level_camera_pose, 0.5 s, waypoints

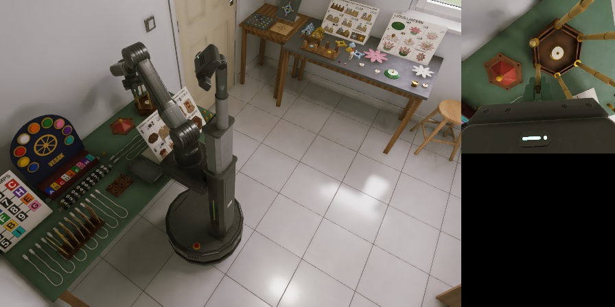R -588 1293 1507, 0 100 0, 86 0 51, 11. Base. Camera 1469, 1 78 62, 100 -1 0
R353823627500600500586500551011 B500500500

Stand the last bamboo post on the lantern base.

R353823627500600500586500551027
